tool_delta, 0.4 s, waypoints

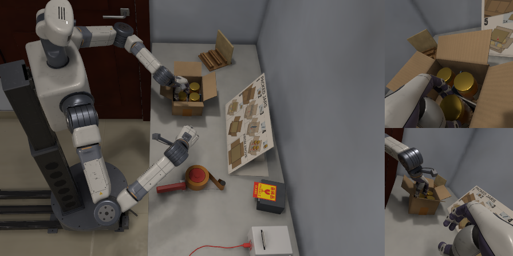R 50 1328 892, -6 91 41, 51 -33 80, 31, tips 15 24 124, 24 70 126, 6 69 125, -10 41 66, -21 39 59. L 45 1448 1229, 9 99 -10, -61 -2 -79, 45, tips 14 -14 124, 24 -74 125, 6 -75 125, -10 -43 56, -22 -41 51. Base. Camera 1550, 6 81 58, 100 -7 0

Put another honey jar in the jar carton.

R500500500500500500500t500500500i501500500m500500500r500500499l500500500 L499500506500500500486t502470493i498515497m499515496r500500500l501500501 B500500500
